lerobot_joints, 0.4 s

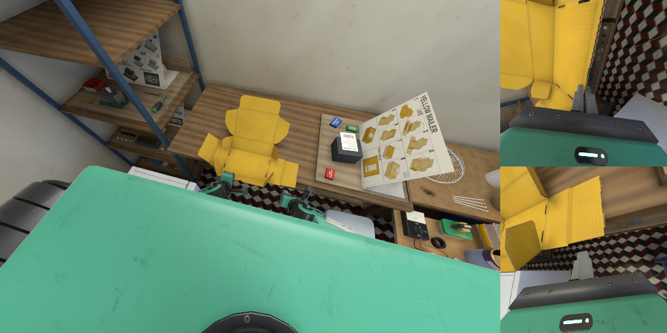R joints 17 37 -76 108 -16 -50 92, 427 -78 1, 64 30 -70, 11 -95 -31, 0. L joints -12 32 -40 118 -22 -59 -32, 421 186 41, 71 0 -70, -70 1 -71, 2. Torso joints 805. Base. Head 15 61. Camera 115 16 777, 46 12 -88, 26 -97 0
{"right_j1.pos": 17.2, "right_j2.pos": 37.1, "right_j3.pos": -76.4, "right_j4.pos": 108.1, "right_j5.pos": -16.5, "right_j6.pos": -50.4, "right_j7.pos": 92.1, "right_grip.pos": 0, "left_j1.pos": -11.6, "left_j2.pos": 32.1, "left_j3.pos": -39.8, "left_j4.pos": 117.9, "left_j5.pos": -21.6, "left_j6.pos": -58.7, "left_j7.pos": -32.1, "left_grip.pos": 2, "t1.pos": 804.8, "forward.pos": 0.0, "left.pos": 0.0, "turn_left.pos": 0.0, "pan.pos": 14.9, "tilt.pos": 61.2}

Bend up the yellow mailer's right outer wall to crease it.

{"right_j1.pos": 22.8, "right_j2.pos": 31.5, "right_j3.pos": -76.4, "right_j4.pos": 104.3, "right_j5.pos": -9.4, "right_j6.pos": -52.4, "right_j7.pos": 88.8, "right_grip.pos": 0, "left_j1.pos": -11.4, "left_j2.pos": 32.2, "left_j3.pos": -39.9, "left_j4.pos": 118.1, "left_j5.pos": -20.9, "left_j6.pos": -59.1, "left_j7.pos": -32.6, "left_grip.pos": 0, "t1.pos": 804.4, "forward.pos": 0.0, "left.pos": 0.0, "turn_left.pos": 0.0, "pan.pos": 14.9, "tilt.pos": 61.2}
